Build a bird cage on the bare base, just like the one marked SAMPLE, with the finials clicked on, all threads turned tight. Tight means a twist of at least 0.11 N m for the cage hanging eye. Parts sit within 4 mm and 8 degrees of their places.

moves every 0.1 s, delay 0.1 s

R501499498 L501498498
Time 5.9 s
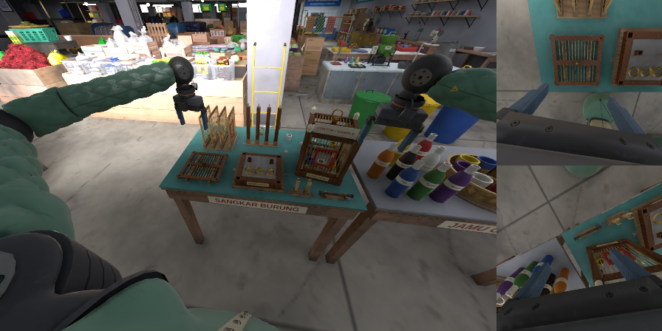C542 R609584364500600500406500535110e681547262 L438592413500600500594500465110e339554336 E521542

Re498496504 L500498499
R500499499e498485502 L500498499
Re497478502
Re497477501
Re496477502
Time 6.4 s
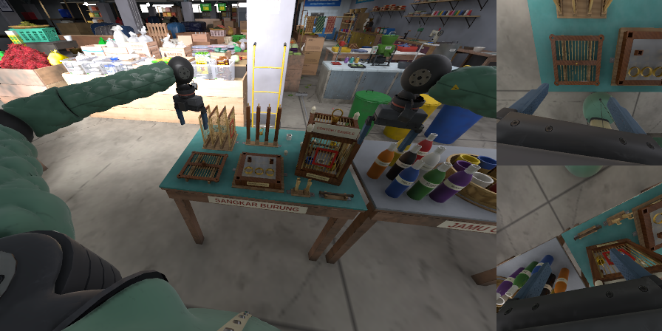C542 R609584364500600500406500535110e681541261 L437592413500600500594500465110e338554336 E521542

Re496478501
Re495477502
Re494475502
Re493476503
Re493477503
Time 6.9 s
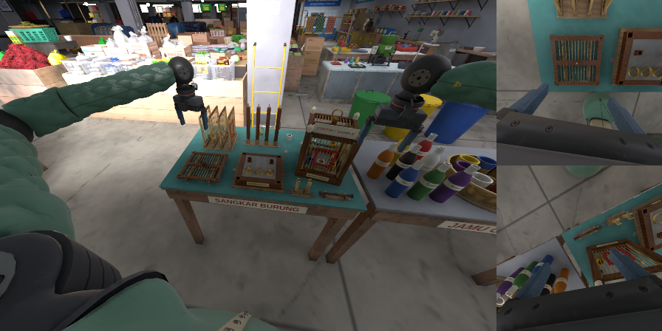C542 R609584365500600500406500535110e679527259 L438592413500600500594500465110e338554336 E521542

Re492477504
Re491476504
hold
hold
hold
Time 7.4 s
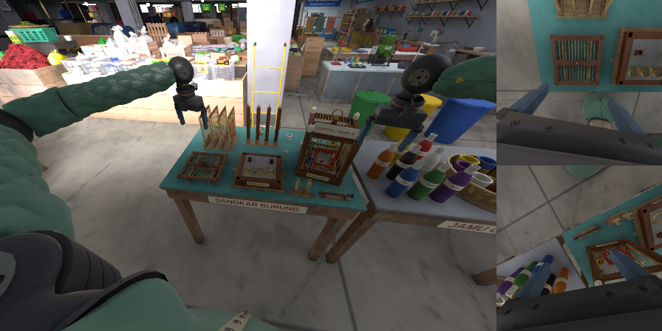C542 R609584365500600500406500535110e676515258 L438592413500600500594500465110e339554336 E521542

R494505500500505500460e495499511
R485512502500512500460e492498518
R473520505500519500460e488501528
R464527508501525500460e484503535
R460533509501529500468e481504539
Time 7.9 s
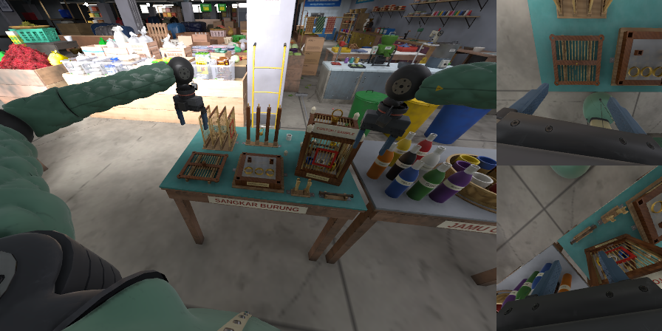C542 R600591367500600500416500554063e674514263 L437592413500600500594500465110e338554336 E521542

R459534508500531500500e479504541
R459532508500531500500e478506541
R458533508501531500500e475506542
R458535509501531501500e473510543
R459534509501530501500e471513543
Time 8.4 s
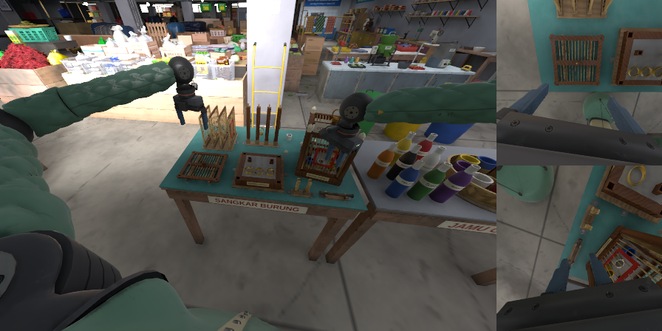C542 R578610372501600500459500591038e662515283 L438592413500600500594500465110e339554336 E521542

R458537509501531500500e469513543
R460538508501530500500e468516542
R469535506500523501500e474519534
R479535503500516501500
R490532501501509500500
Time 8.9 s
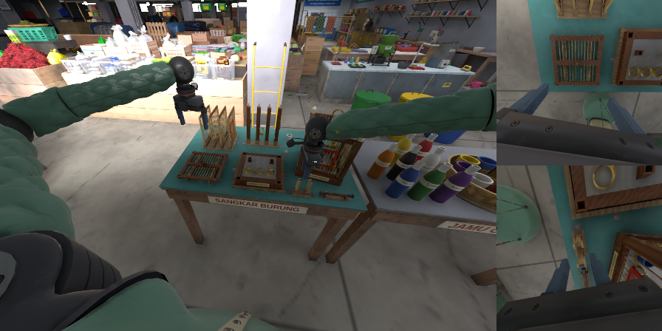C542 R558631376500600499508501600038e648520302 L438593413500600500594500465110e339554335 E521542

R496530499
R500525499
R501521499
R501511499
hold
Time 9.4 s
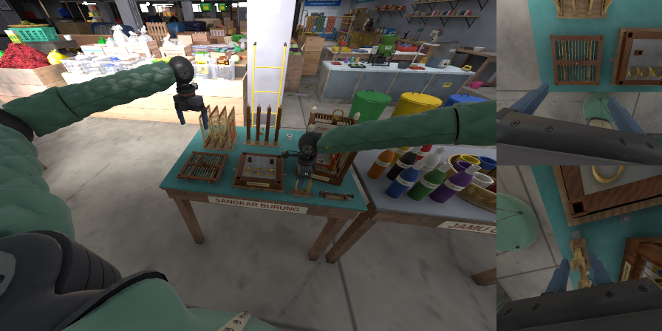C542 R556645376501600500513500599038e644529308 L438592413500600500594500465110e339554335 E521542

hold
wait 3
R501498499
R501497498
hold
hold
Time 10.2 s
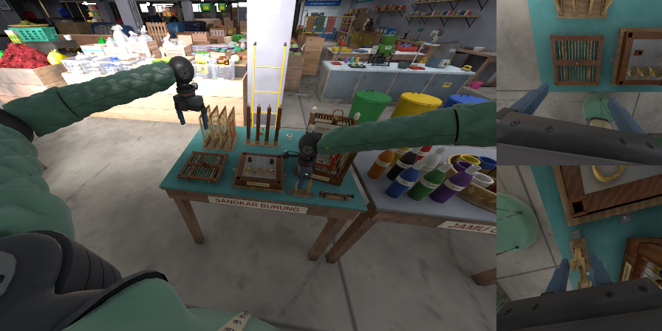C542 R556645376501600500513500599038e645530308 L438592413500600500594500465110e339554335 E521542

hold
R500499499500500500462
hold
hold
hold
hold
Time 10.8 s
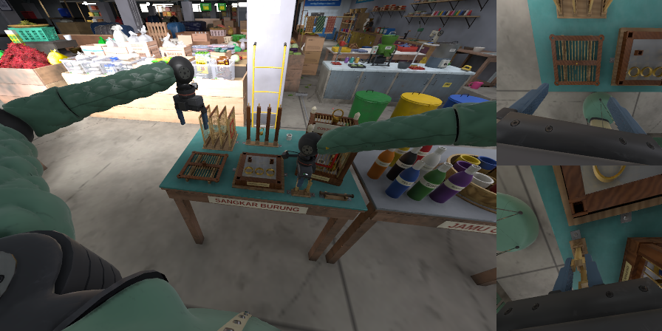C542 R556645376501600500513500599022e645530308 L438592413500600500594500465110e339554335 E521542

hold
R501498499
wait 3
R500493499e495499504
R500481498e498493500
R499472499e499490498
R497470502e497491500
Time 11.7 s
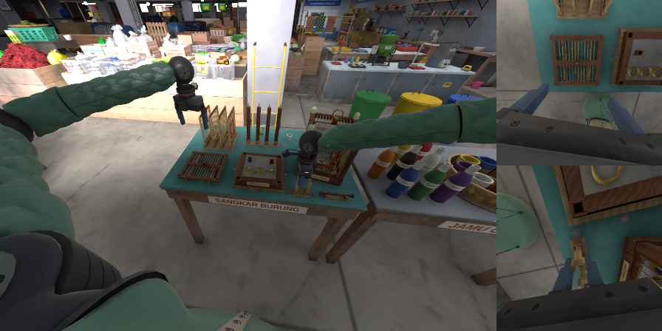C542 R556642376501600500513500599022e645527307 L438592413500600500594500465110e339554335 E521542

R487471511e487492509
R472478522e473497522
R460484533e461503532
R455488539e454508536
R452489540e451509535
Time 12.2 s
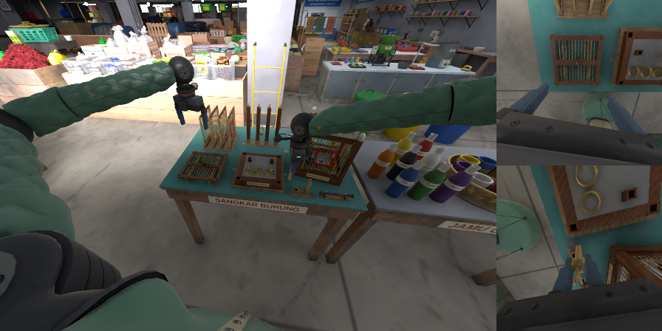C542 R547630384501600500513500599022e635522314 L438592413500600500594500465110e339554336 E521542

R452490539e449513534
R453491539e448516532
R452492540e444518531
R452495540e441520529
R454498539e441523526
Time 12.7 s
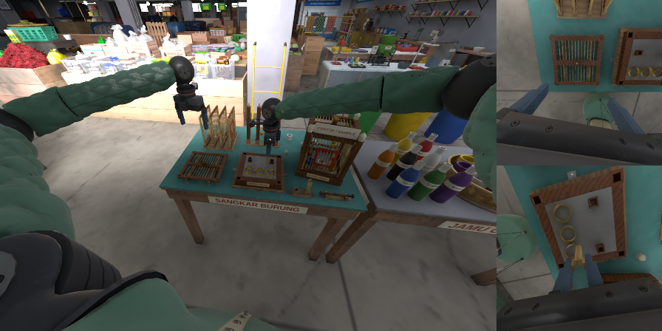C542 R519625408501600499513501599022e609526329 L438592413500600500594500465110e340554335 E521542

R462501532e448523521
R475506521e461522515
R488506510e476518509
R497502503e487513505
Re490509504
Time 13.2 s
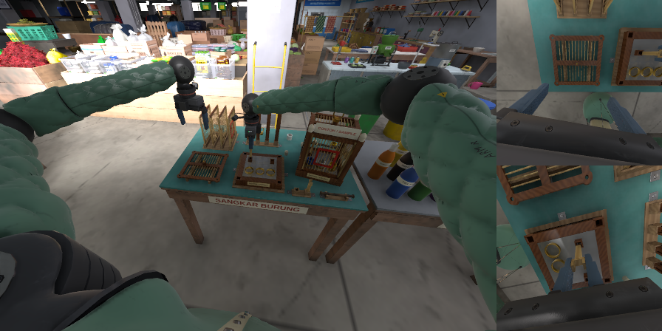C542 R502626422501600499513500599022e589533337 L439592412500600500594500465110e340554335 E521542

R501499498
hold
R500500499500499501500
R500502499
R500504498
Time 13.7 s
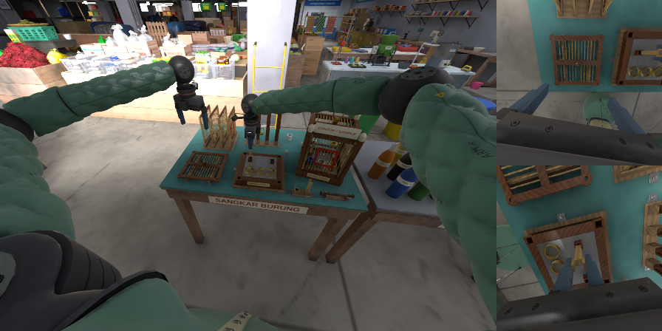C542 R501627422500600500513500599022e588533337 L439592413500600500594500465110e340554335 E521542

R500504498
R501503499
R501503499
R500504499
R500504499
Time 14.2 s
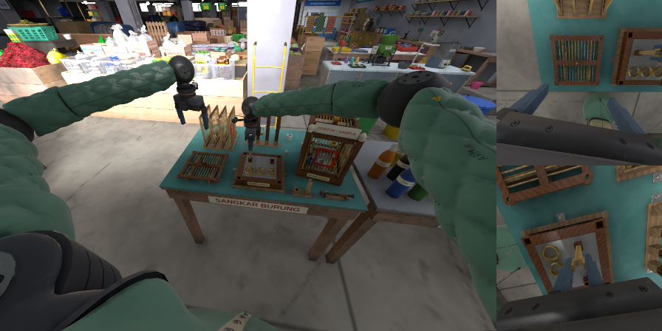C542 R501630422500600500513500599022e588535338 L439592412500600500594500465110e340554335 E521542

R500505499
R500505499
R500505499
R501504499
R501504499
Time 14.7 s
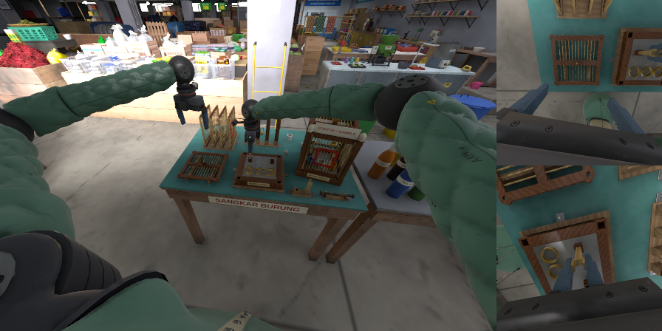C542 R501633422500600499513501599022e588537338 L439592413500600500594500465110e340554335 E521542

R501504499
hold
hold
R501498498500500500500
hold
hold
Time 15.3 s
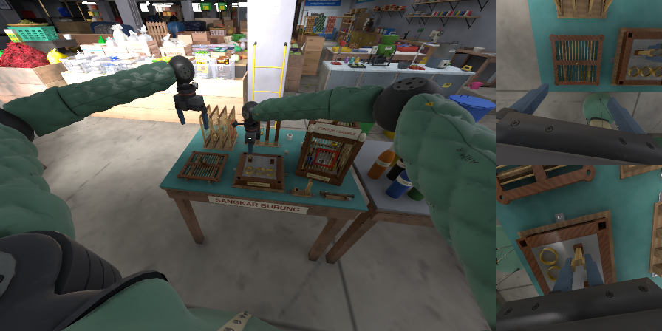C542 R501635422500600500512500599022e588538338 L439592413500600500594500465110e340554335 E521542

R500498499
R500498499500500500515
hold
hold
hold
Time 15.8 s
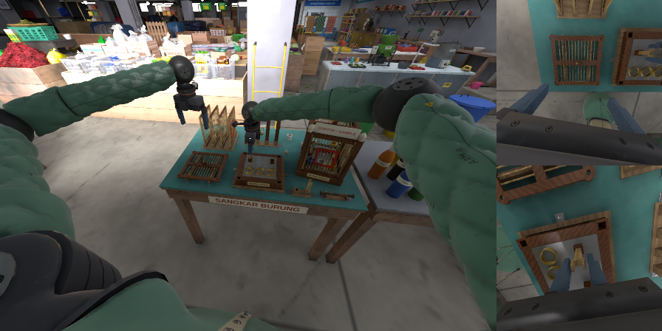C542 R501635422500600499512501599038e588538338 L439592412500600500594500465110e340554335 E521542

hold
hold
R501497498
R501488499
R501478498501500500500
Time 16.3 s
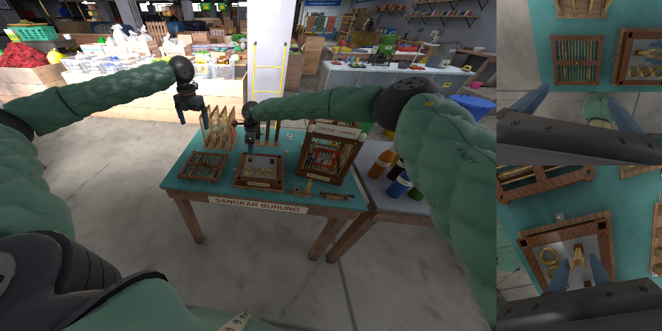C542 R501634422500600499512501599037e588538338 L439592412500600500594500465110e340554335 E521542

R505468495
R513463490
R527463481
R539467472
R545472467e542481480
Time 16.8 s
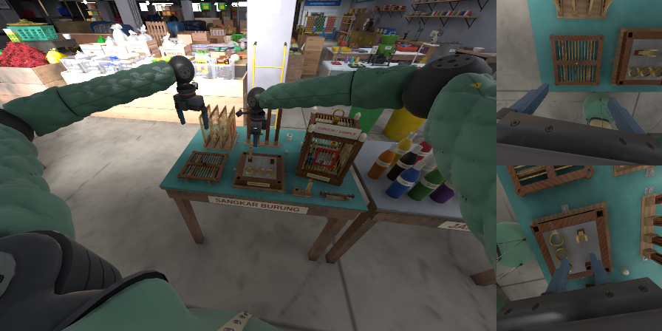C542 R509618417500600501512499599037e597528334 L439592412500600500594500465110e340554335 E521542

R548474465e543481477
R548477464e544486475
R547480464e542489474
R550483463e543490471
R550486463e542495470
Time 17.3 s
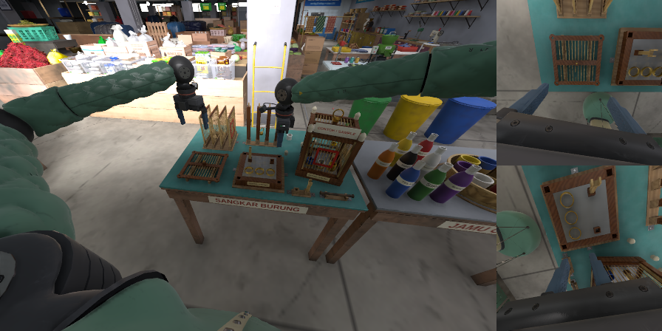C542 R532606400500600501512499599037e624515319 L438592413500600500594500465110e340554335 E521542

R551493463499501500500e541497468
R550502464
R545514467
R540527470
R530540477
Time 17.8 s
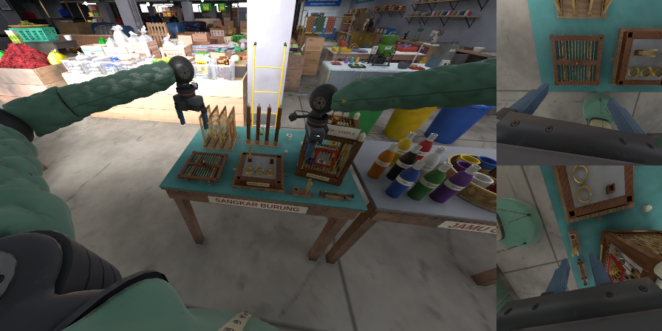C542 R559607381499600501513499599037e647512300 L438592413500600500594500465110e339554336 E521542

R522550483e511526499
R513553489e502526508
R507549495
R502541497
R501535498
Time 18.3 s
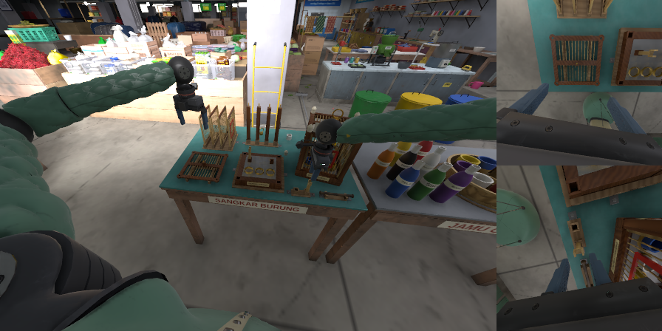C542 R568634375500600500513500599037e654524297 L438592413500600500594500465110e339554335 E521542

R501527499
R500521498
R500511498
hold
R501499499
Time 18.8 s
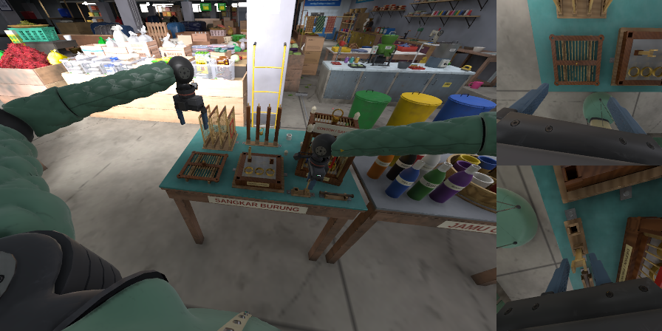C542 R568646375500600500513500599037e654533300 L438592413500600500594500465110e339554335 E521542

hold
R500499499500500500463
hold
hold
hold
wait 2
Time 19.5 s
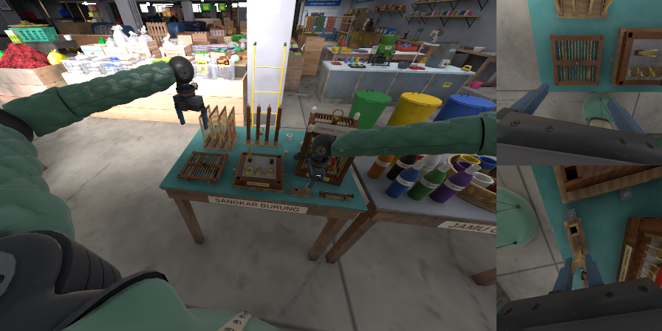C542 R568646375500600500513500599022e654533300 L438592413500600500594500465110e339554335 E521542

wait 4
R501497499
R501487499e497495502
R500476498e497489500
R497470498e497488500
R491471499e494489503
R475475501
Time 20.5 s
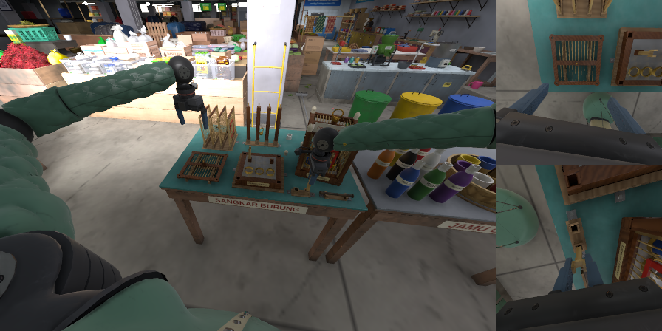C542 R568639375500600500513500599022e654528299 L438592413500600500594500465110e339554335 E521542

R458481504
R447485511
R445488518e456500538
R449489527e454502537
R457489537e455508535
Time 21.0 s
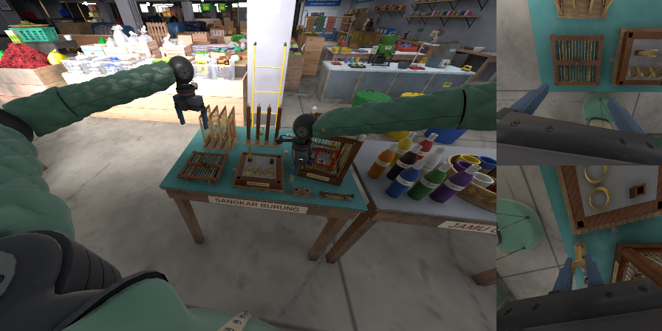C542 R545628379500600499513501599022e639523311 L438592413500600500594500465110e339554335 E521542

R469492546e459514531
R480493554e460518529
R491496558e463522526
R499500555e467522522
R503504542
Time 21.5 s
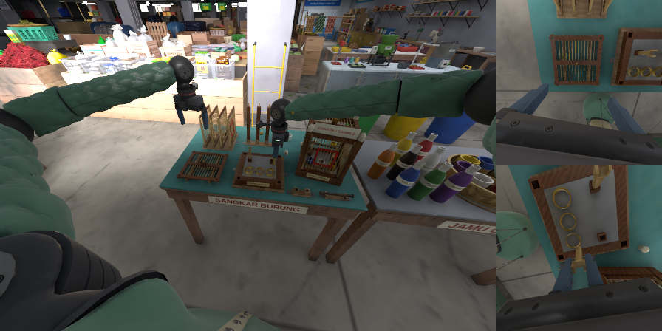C542 R529625402500600499513501599022e619528325 L438592413500600500594500465110e340554335 E521542

R504506526
R504504511
R503500502
hold
hold
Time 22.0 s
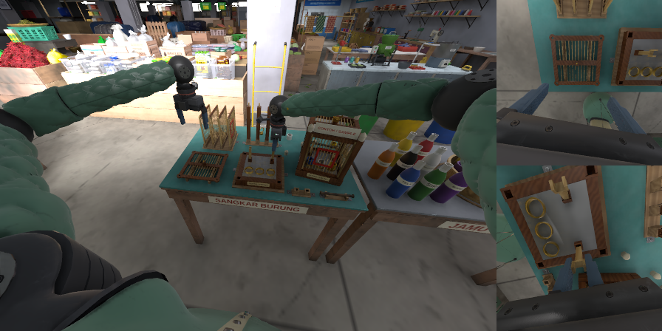C542 R530627419500600500513500599022e613532329 L438592412500600500594500465110e340554335 E521542

hold
R500501499
R500503499501500501500
R500504499
R501504498
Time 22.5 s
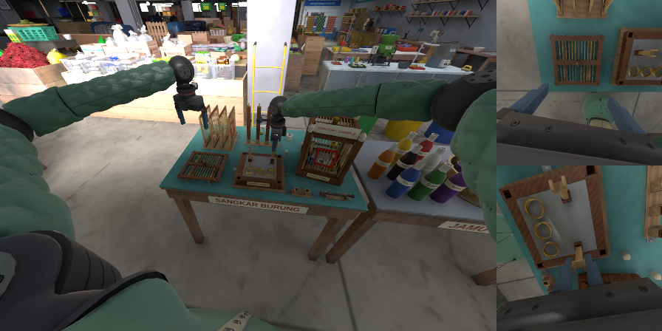C542 R530628419500600500513500599022e613533329 L438592413500600500594500465110e340554335 E521542

R501504498
R500504499
R500504499
R501505499
R501505499
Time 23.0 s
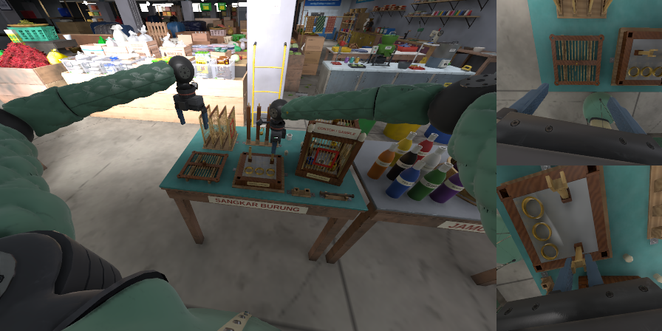C542 R530631419499600500513500599022e613535329 L438592413500600500594500465110e340554335 E521542

R501504499
R500504499
R500505499
R500504499
R501503499
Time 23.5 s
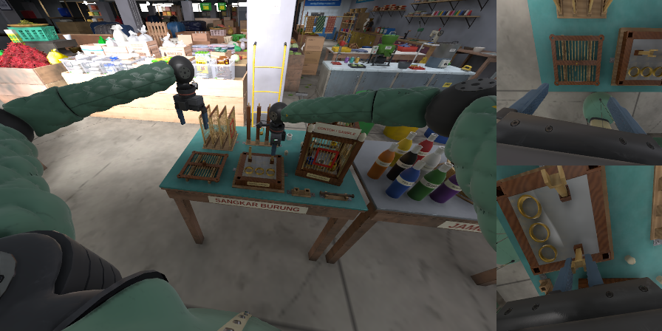C542 R530634419499600500513500599022e612537330 L438592413500600500594500465110e340554335 E521542

hold
hold
R501499499500500500515
hold
hold
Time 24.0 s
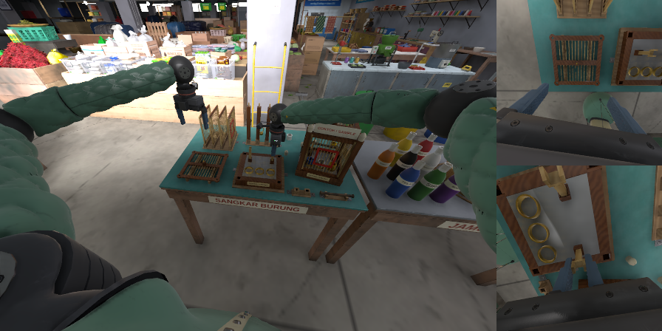C542 R530635419499600500513500599027e613538330 L438592413500600500594500465110e340554335 E521542

hold
R500498499
hold
R500495498
R500486498
R501477498
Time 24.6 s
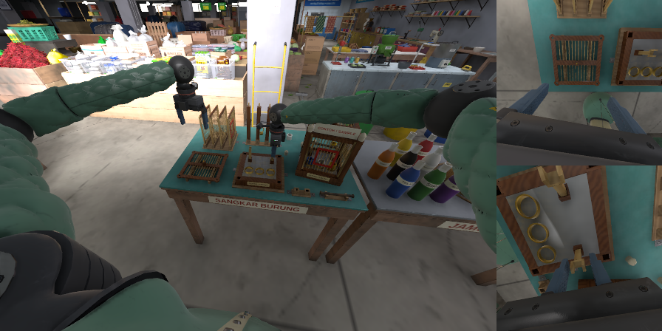C542 R530635419499600500513500599037e613537330 L438592413500600500594500465110e340554335 E521542

R501472494501500500500
R500475484
R500482467501500500500e510484492
R501491452502500499500e517484488
R503497444e521489486
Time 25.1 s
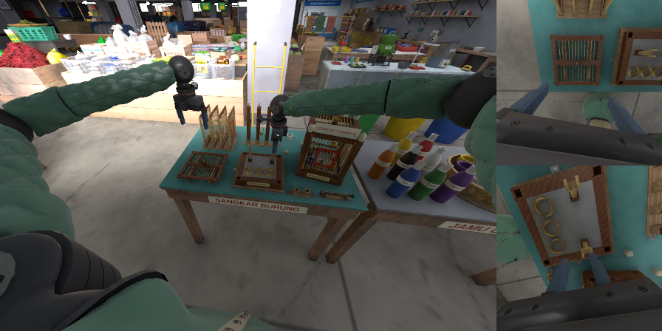C542 R530624411499600502513499599037e617528326 L438592412500600500594500465110e340554335 E521542

R506502441502500500500e524492484
R511506439502500500500e524493483
R516508441502500499500
R522511447502500499500
R528512453502500500500
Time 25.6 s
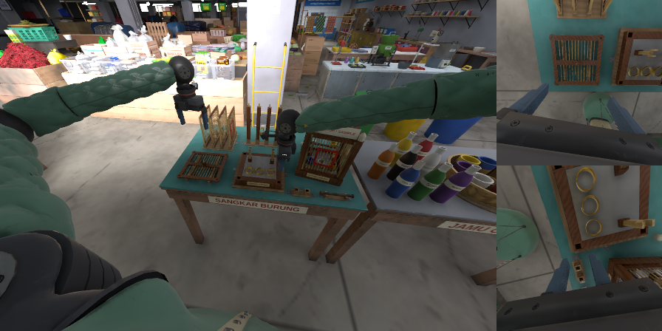C542 R534626381500600507513493599037e632520315 L438592413500600500594500465110e339554336 E521542

R534512461503500500500e531504476
R542514467503500499500e531504474
R548514476503500499500e533507471
R553514484502500499500e534511469
R557515492502500499500e533513468
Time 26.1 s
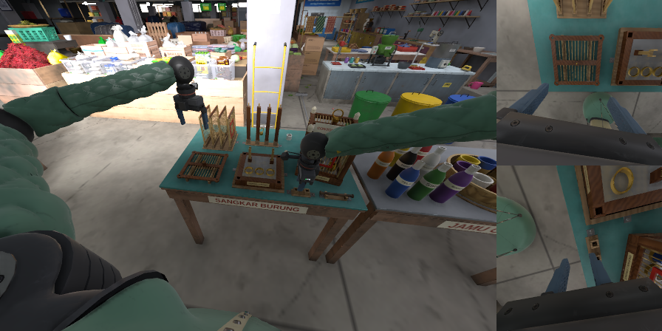C542 R554633362501599513513487598037e651520299 L438592413500600500594500465110e339554336 E521542

R559515500503500499500e529513470
R559514506e526514472
R556513511502500500500e527528472
R553514513502500499500e524533475
R549515514502500499500e516523482
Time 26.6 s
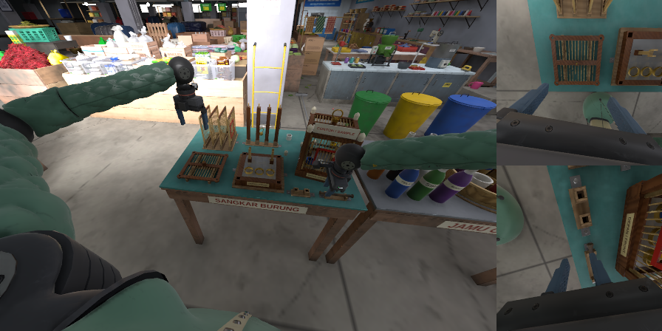C542 R585642364502599517512483598037e668528281 L438592413500600500594500465110e339554336 E521542

R535512511502500500500
R521510506
R508504502
R502500500
hold
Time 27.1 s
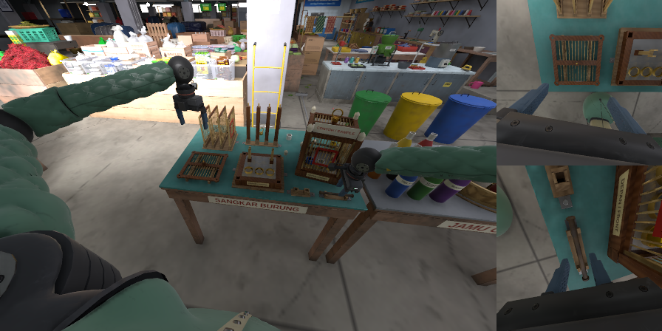C542 R601648369502598519512481597037e674535274 L437592413500600500594500465110e338554336 E521542

hold
R500505500
R499511502501501499500
R500516503
R500519503
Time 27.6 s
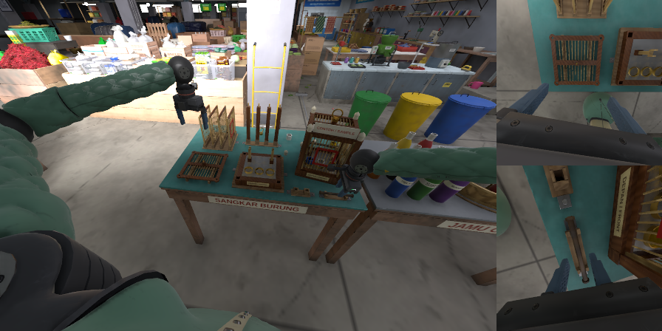C542 R601651370503598519513481597037e673537275 L438592413500600500594500465110e339554336 E521542

R501518502
R501512501
R500506500
hold
hold
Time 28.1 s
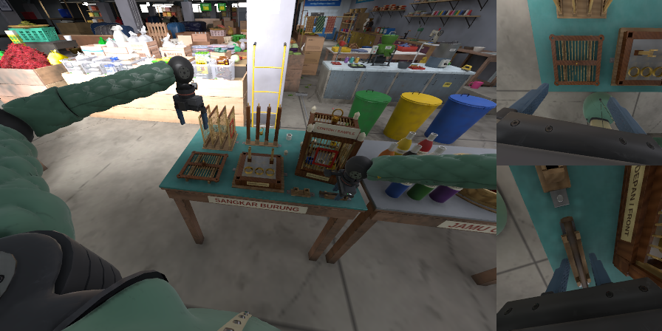C542 R601659371503598519513480597037e672541278 L438592413500600500594500465110e339554336 E521542

hold
R501499499500500500463
hold
hold
hold
hold
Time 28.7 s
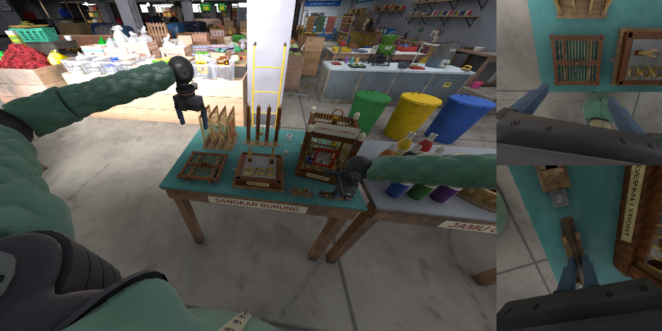C542 R601659371503598519513480597011e672541278 L438592413500600500594500465110e339554336 E521542

hold
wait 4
R500493499e496497506
R500483499
R495477498
R487477497499500501500
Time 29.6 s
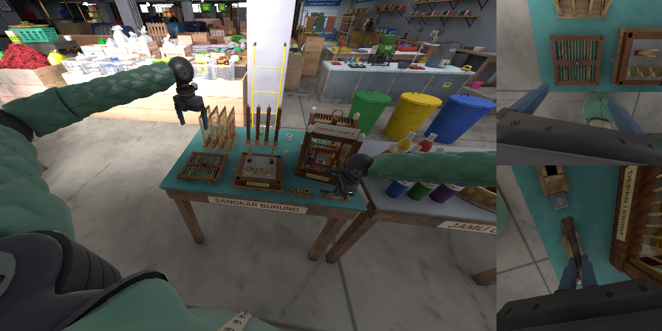C542 R601655371503598519513480597011e672539278 L438593413500600500594500465110e339554335 E521542

R474478499
R459479499498500500500e480489528
R449480501497500500500e473488536
R444480504497500500500e470491539
R444481507497500501500e467494540
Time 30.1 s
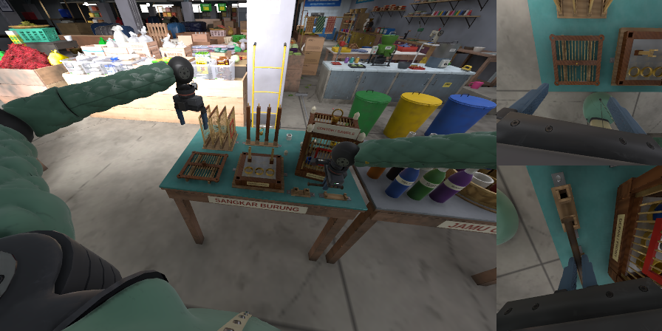C542 R581644372503599516513484598011e665532286 L438592413500600500594500465110e339554336 E521542

R445481511497500501500
R447482515497500501500
R448482520497500501500
R451483524497499501500e457500539
R451482529497499501500
